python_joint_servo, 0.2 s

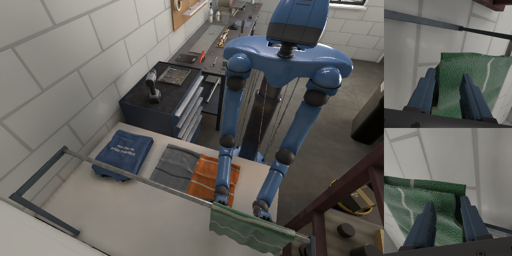R joints -9 35 55 4 34 -98, 814 -109 1072, 82 9 56, 56 0 -83, 38. L joints -15 39 46 20 45 -114, 809 79 1065, 81 4 59, -59 0 81, 38. Torso joints 597. Base. Camera 1064 -111 1902, -63 -25 -74, -35 94 -2
right.servo_j([-0.155, 0.612, 0.957, 0.066, 0.595, -1.710])
right.gripper.move(0.038)
left.servo_j([-0.258, 0.673, 0.805, 0.354, 0.777, -1.988])
left.gripper.move(0.038)
torso.move(0.597)
base.move(0.000, 0.000, 0.000)

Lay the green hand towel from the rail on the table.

right.servo_j([-0.154, 0.623, 0.965, 0.067, 0.577, -1.711])
right.gripper.move(0.035)
left.servo_j([-0.257, 0.685, 0.804, 0.357, 0.766, -1.992])
left.gripper.move(0.035)
